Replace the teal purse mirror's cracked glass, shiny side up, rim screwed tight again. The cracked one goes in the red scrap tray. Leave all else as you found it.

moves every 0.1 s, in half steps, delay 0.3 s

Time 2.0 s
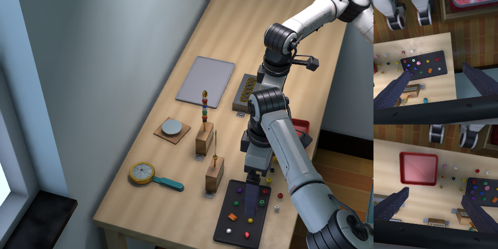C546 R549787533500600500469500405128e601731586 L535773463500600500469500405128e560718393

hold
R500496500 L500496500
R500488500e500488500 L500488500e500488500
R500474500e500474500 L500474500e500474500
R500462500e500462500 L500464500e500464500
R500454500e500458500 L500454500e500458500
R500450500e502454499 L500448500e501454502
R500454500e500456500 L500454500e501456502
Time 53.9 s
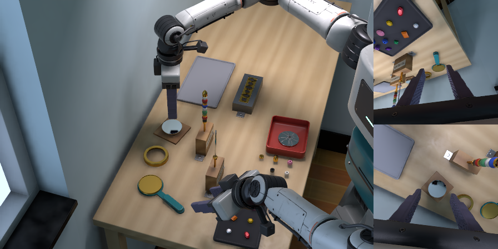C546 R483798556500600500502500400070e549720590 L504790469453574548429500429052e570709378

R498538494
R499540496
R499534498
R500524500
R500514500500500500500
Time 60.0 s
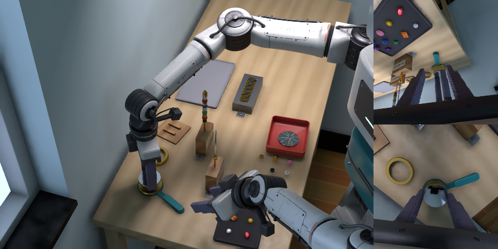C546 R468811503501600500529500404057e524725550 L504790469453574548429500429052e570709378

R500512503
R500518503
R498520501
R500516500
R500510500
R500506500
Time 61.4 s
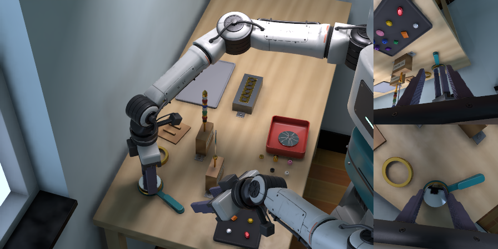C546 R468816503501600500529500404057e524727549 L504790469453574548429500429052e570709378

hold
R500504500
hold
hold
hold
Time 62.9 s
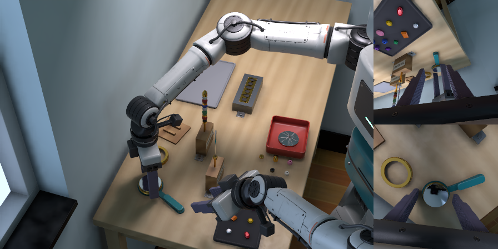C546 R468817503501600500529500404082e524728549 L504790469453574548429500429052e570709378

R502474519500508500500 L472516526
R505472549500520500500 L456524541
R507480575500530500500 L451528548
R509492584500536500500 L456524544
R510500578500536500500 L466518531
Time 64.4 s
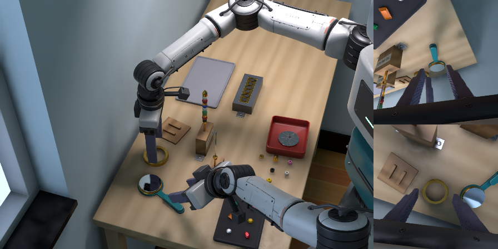C546 R471812529500600500490500401082e531724569 L490798482453574547430501429052e561717394

R500504500 L497508502
R498508501 L492520506
R500516503 L487538513
R500524503 L485552517
R501524502 L483558518
R500520500 L484554515
R500516500 L489544511
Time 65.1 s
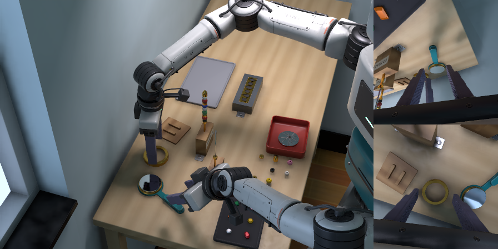C546 R471814529500600500490500400082e531726569 L488804484453575547430501429052e560723398

R500514500 L493534508
R500510500 L495524504
R500506500 L498514501
L500508500
L500502500
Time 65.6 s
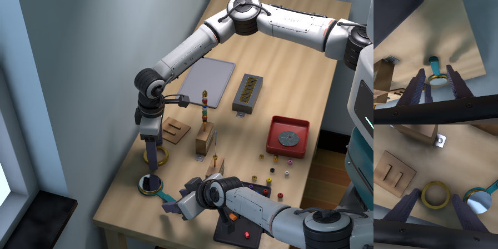C546 R471819529500600500490500400082e531728568 L485816487453574547430501429052e559732404

hold
hold
hold
R500500500500500500460 L500500500498498501460
R500500500500500500460 L500500500498498501460
R500500500500500500460 L500500500500500500460
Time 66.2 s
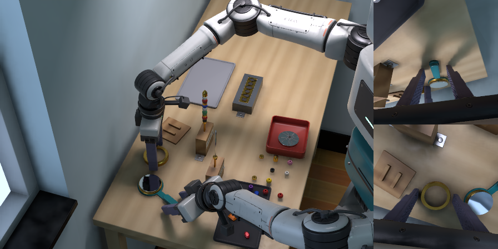C546 R471819529500600500490500400082e531728568 L484818488453574547430501429052e559733404

L499500498502500499460
L499500498500500500479
R500500500500500500460
R500500500500500500490
R500500500500500500490
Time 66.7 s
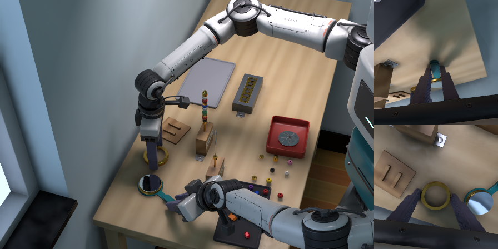C546 R471819529500600500490500400070e531728568 L484818487452574547430500428021e559733405

R500500500500500500490
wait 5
R500490500
R500478497
R499464486500496500500e498480497
R497456470500490500500e491478485
R494466444500478500500e482486466
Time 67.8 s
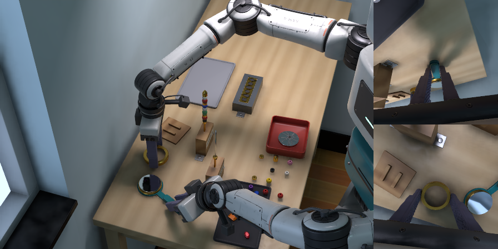C546 R471817529500600500490500401069e531727568 L484818487452575546430500428021e559733405

R493482425500466500500e478492452
R490494422500466500500
R492498431500470500500
R494502444500476500500
R495506458498480501500
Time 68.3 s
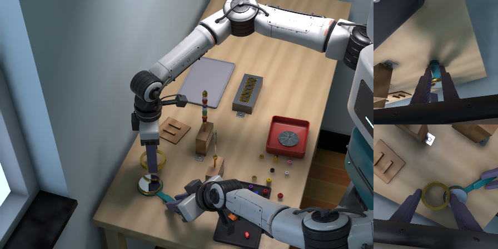C546 R469810514500600500512500401069e527723558 L484818487452574546430500428021e559733405

R496506472498486501500
R499506486500492500500
hold
R499502498
R500500500
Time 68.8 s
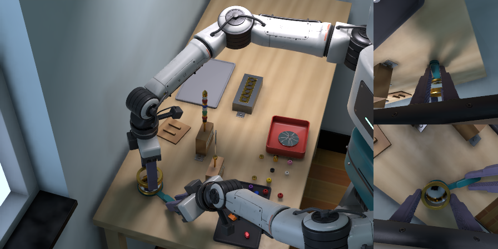C546 R468811503500600500528500404069e524725550 L484818487452575546430500428021e559733405

hold
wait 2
R499506498
R499512498
R500516500
R500514500
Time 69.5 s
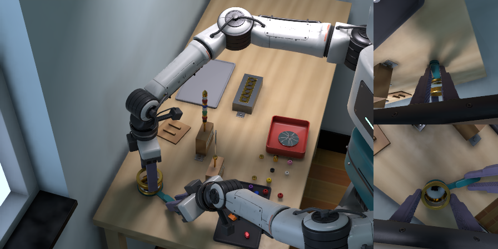C546 R468812503500600500529500404069e524725550 L484818487452575546430500428021e559733405

R500512500
R500510500
hold
hold
hold
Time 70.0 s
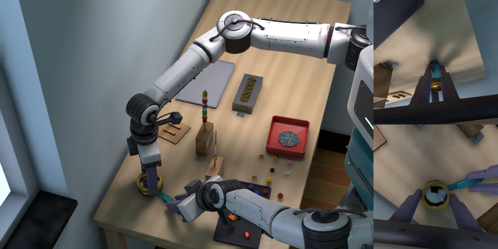C546 R468816503500600500529500404069e524727549 L484818487452574546430500428021e559733405

hold
hold
R500502500
R500504500
R500504500
R500504500
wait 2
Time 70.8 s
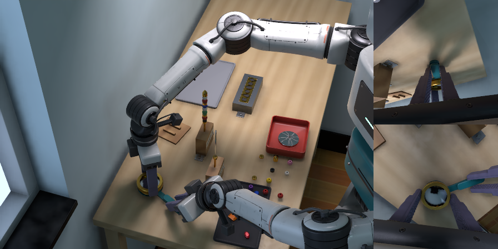C546 R468816503500600500529500404069e524728549 L484818487452574546430500428021e559733405

hold
hold
hold
R500500500
R500502500
R500504500
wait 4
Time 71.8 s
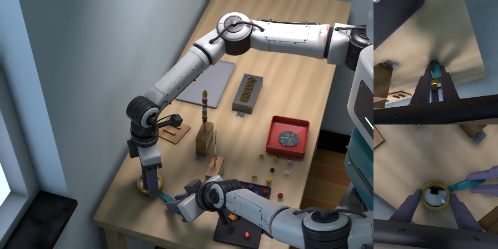C546 R468817503500600500529500404069e524728549 L484818487452575546430500428021e559733405

R500502500500526500500
R500502500500554500500
R500502500500580500500
R500502500500596500500
R500502500500602500500
R500502500500604500500
R500502500500606500500e498494497
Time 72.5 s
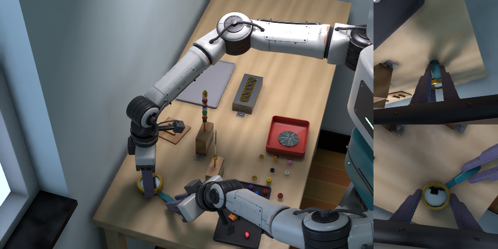C546 R468817503500600500483500401069e524728549 L484818487452575546430500428021e559733405

R500502500500606500500 Le500496503
R500502500500606500500
R500502500500606500500
R500502500500606500500
R500502500500606500500
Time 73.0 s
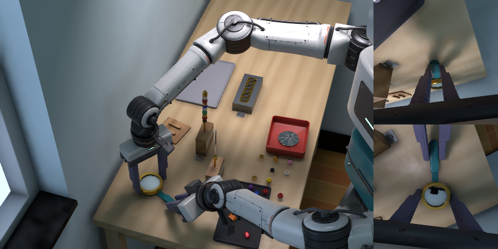C546 R468817503500600500408500460069e523726548 L484818487452575546430500429021e559732405

R500502500500606500500
R500502500500604500500
R498502501500604500500
R498502501500606500500
R498502501500606500500
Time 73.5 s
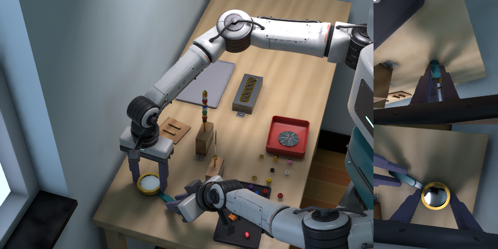C546 R468817503500600500417500556069e523725548 L484818487452574546430500428021e559732405

R498502501500606500500e499490493 Le500502500
R498502501500606500500
R500502500500606500500
R500502500500606500500
R500502500500606500500
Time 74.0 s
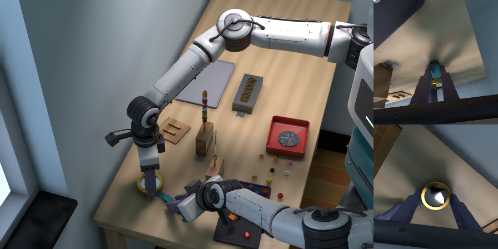C546 R468817503500600500491500600069e523724547 L484818487452575546430500428021e559732405

R500502500500606500500
R500504500500604500500
R500504500500598500500e497490490
R500504500500590500500
R500504500500570500500
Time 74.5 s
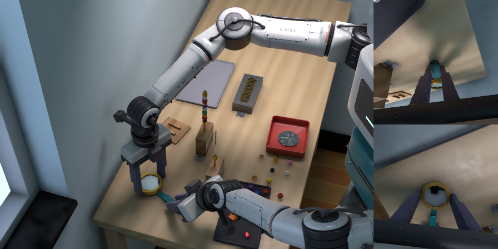C546 R468817503500600500585500553069e523722547 L484818487452575546430500428021e559732405

R500502500500548500500
R500502500500526500500
hold
hold
R500504500500498500513
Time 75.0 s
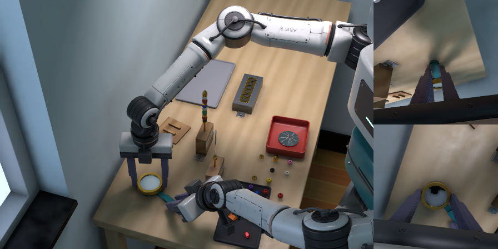C546 R468817503500600500599500490069e523720545 L484818487452575546430500428021e559733405

hold
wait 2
R500502500500500500500
hold
R499498498500496500500
R499498498500474500500
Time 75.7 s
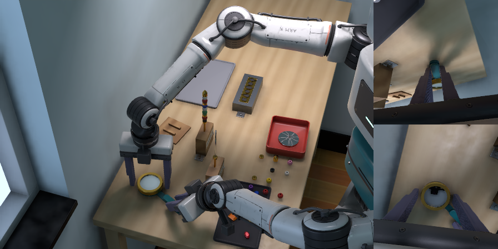C546 R468818503500600500599500489082e523720545 L484818487452575546430500428021e559732405

R500500500500446500500
R501500502500420500500
R501500502500404500500
R500500500500396500500
R500500500500394500500
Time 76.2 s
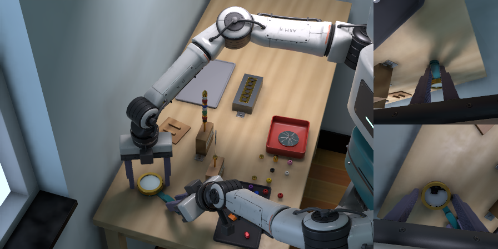C546 R468818503500600500597500526082e523721546 L484818487452575546430500428021e559732405

R500500500500394500500
R500500500500394500500
R500500500500394500500
R500498500500394500500e500500500
R500500500500394500500
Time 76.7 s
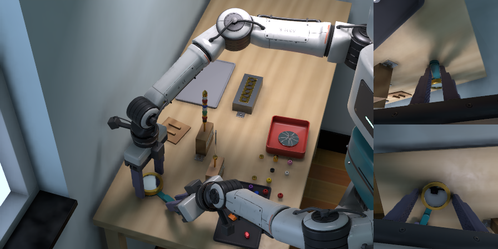C546 R468818503500600500541500591082e523723547 L484818487452575546430500428021e559732405

R499500498500394500500
R500500500500394500500
R500500500499394498500
R501502502499392498500
R500500500500392500500
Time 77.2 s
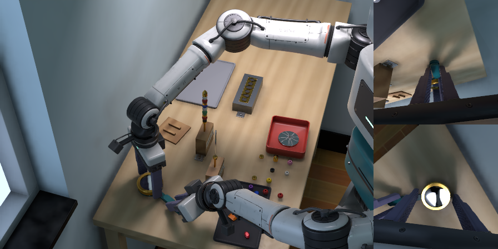C546 R468817503500600500437500577082e523725548 L484818487452575546430500428021e559733405

R500500500500394500500
R500500500500396500500e500498500
R500500500500400500500
R500500497500406500500
R500500500500426500500
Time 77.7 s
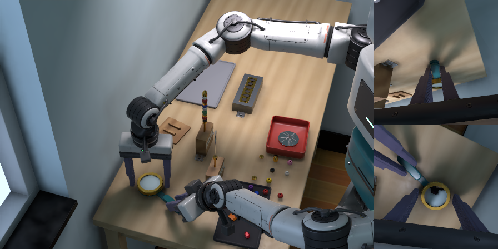C546 R468818503500600500401500488082e523726548 L484818487452575546430500428021e559732405

R501500502500450500500
R500500500500476500500
hold
R500500500500500500500
R500500500
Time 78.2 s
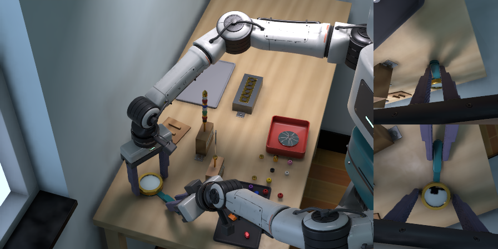C546 R469818503500600500424500434082e524727549 L484818487452574546430500428021e559732405

R500500500500500500460
R500500500500500500460
R500500500500500500460
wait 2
R500500500500500500460
R500500500500504500490
R500500500500526500490
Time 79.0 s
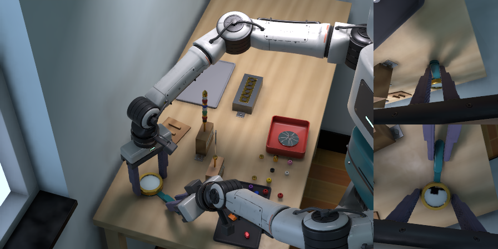C546 R468818503500600500425500434069e524727549 L484818487452575546430500428021e559732405

R500500500500554500490
R500500500500578500500
R500500500500596500500
R500500500500604500500e498490497
R500500500500606500500
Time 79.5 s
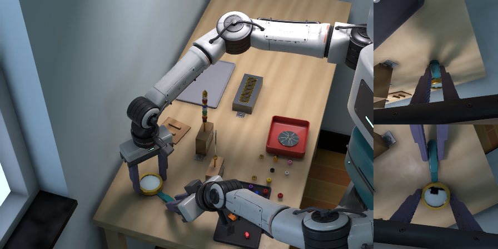C546 R468818503500600500409500458069e524727549 L484818487452575546430500428021e559732405

R500500500500606500500
R500500500500608500500
R500500500500608500500
R500500500500606500500
R500500500500606500500
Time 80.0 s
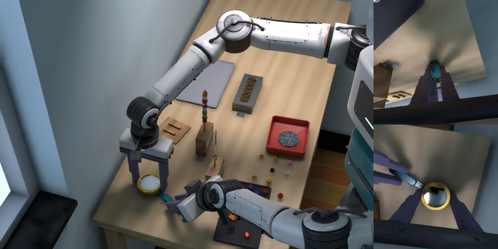C546 R468818503500600500415500552069e523725548 L484818487452575546430500428021e559733405

R500500500500606500500
R500500500500606500500e500490497
R500500500500608500500
R500500500500608500500
R500500500500606500500
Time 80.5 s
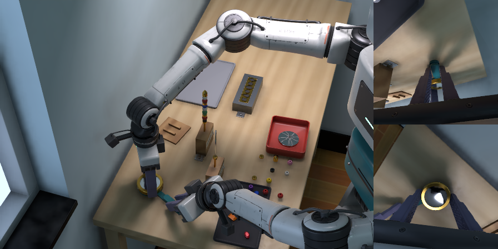C546 R468818503500600500498500600069e523724547 L484818487452575546430500428021e559733405

R500500500500606500500
R500500500500606500500e498486491
R500500500500602500500
R500500500500592500500
R500500500500572500500
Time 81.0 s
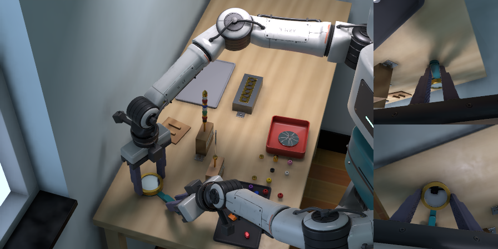C546 R468818503500600500584500555069e523722546 L484818487452575546430500428021e559733405

R500500500500550500500
R500500500500526500500
hold
hold
R500500500500500500513
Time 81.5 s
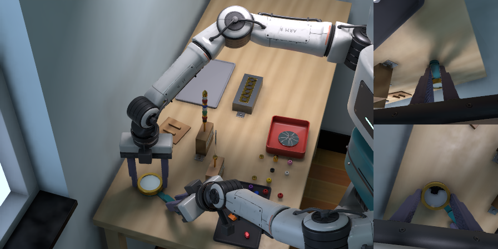C546 R468818503500600500600500490069e523720546 L484818487452575546430500428021e559733405

hold
hold
hold
R500500500500496500500
R500500500500476500500
R500500500500450500500
